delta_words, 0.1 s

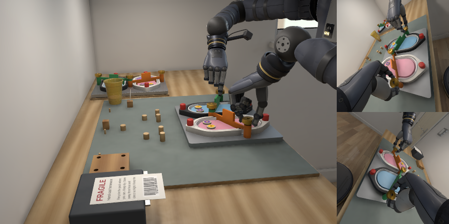R 164 287 1017, 0 100 1, -16 1 -99, 12, tips 15 28 124, 15 65 125, 7 44 67, -10 40 60, -21 40 54. L 192 288 747, 0 100 -1, 68 0 -73, 12, tips 15 -28 124, 15 -66 125, 6 -44 70, -10 -40 62, -21 -40 56. Base. Camera 360, -1 33 94, 100 3 0

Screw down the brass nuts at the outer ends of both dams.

R right 0 cw 19 close 12t501513497i501488497m500500497r500501498l500501498 L up 1 cw 19 close 12t501489497i502512496m500500497r500500497l500500499 B500500500
